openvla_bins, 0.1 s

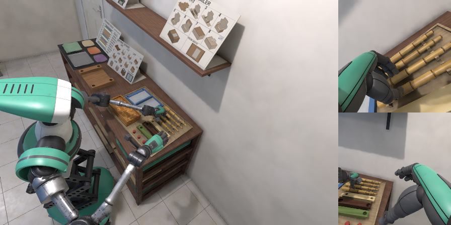R -81 144 1028, -8 5 100, 82 -56 10, 96, tips 15 -12 123, 21 106 124, 4 106 125, -13 107 122, -28 104 102. L -61 40 1494, 5 55 83, -73 59 -34, 30, tips 15 -24 124, 21 -69 125, 4 -70 125, -12 -70 122, -28 -72 109. Base. Camera 1191, 12 -68 -72

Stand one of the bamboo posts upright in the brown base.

128 128 128 128 128 128 255 128 128 128 128 128 128 128 128 128 128 128 128 128 128 128 127 135 135 128 128 128 82 128 128 128 128 128 128 128 128 128 128 128 128 128 128 128 128 128 128
